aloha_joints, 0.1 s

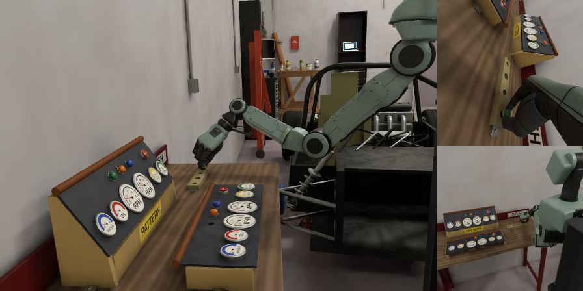R joints 30 39 77 35 -84 -89, 761 -254 43, 42 -29 -86, 56 83 0, 4, tips 20 39 148, 22 73 150, 8 52 87, -14 48 77. Torso joints 571. Base. Camera 629 1192 450, 5 -97 -23, -100 -3 -5
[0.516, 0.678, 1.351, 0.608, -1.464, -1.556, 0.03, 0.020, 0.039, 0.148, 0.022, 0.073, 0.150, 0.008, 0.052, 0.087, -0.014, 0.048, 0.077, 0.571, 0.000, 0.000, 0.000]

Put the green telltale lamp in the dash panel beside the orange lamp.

[0.516, 0.683, 1.359, 0.608, -1.475, -1.549, 0.00, 0.021, 0.054, 0.144, 0.024, 0.058, 0.145, 0.008, 0.052, 0.083, -0.014, 0.048, 0.074, 0.572, 0.000, 0.000, 0.000]
